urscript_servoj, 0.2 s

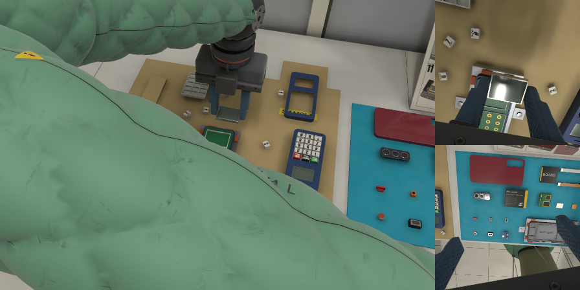R joints 92 20 -70 114 -80 108 -85, 592 81 1110, 0 0 -100, 0 -100 0, 110. L joints -42 119 25 114 101 -62 20, 666 469 871, 0 0 -100, -31 -95 0, 41. Torso joints 581. Base. Camera 98 547 1458, 64 -7 -77, -8 -100 2
servoj([1.6037, 0.3494, -1.2164, 1.9812, -1.3979, 1.8916, -1.4774]) # right
rq_move(0) # right
servoj([-0.7411, 2.0717, 0.4305, 1.9917, 1.7699, -1.0883, 0.3479]) # left
rq_move(159) # left
set_torso([0.581])
set_base([0.000, 0.000, 0.0000])

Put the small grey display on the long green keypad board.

servoj([1.6027, 0.3508, -1.2166, 1.9796, -1.3986, 1.8915, -1.4806]) # right
servoj([-0.6959, 2.0119, 0.3850, 2.0229, 1.7311, -1.1086, 0.3415]) # left
rq_move(166) # left
set_base([0.000, 0.000, -0.0001])
